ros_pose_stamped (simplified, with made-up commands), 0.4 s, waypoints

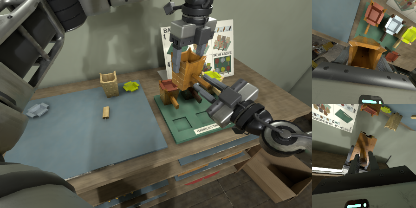R 463 64 1096, 54 84 -1, -70 45 -56, 26. L 506 127 1116, 0 1 -100, 83 -55 0, 71. Base. Head 26 45. Camera 113 36 1339, 63 32 -71, 45 -90 0
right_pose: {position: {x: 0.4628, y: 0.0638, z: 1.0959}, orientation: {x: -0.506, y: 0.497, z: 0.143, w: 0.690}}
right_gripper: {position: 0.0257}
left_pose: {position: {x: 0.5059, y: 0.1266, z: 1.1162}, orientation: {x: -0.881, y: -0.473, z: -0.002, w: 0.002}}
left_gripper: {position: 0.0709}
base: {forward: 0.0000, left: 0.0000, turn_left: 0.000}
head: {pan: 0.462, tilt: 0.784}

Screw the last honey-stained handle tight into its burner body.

right_pose: {position: {x: 0.4624, y: 0.0647, z: 1.0963}, orientation: {x: -0.522, y: 0.481, z: 0.121, w: 0.694}}
right_gripper: {position: 0.0000}
left_pose: {position: {x: 0.5060, y: 0.1263, z: 1.1161}, orientation: {x: -0.881, y: -0.473, z: -0.002, w: 0.002}}
left_gripper: {position: 0.0611}
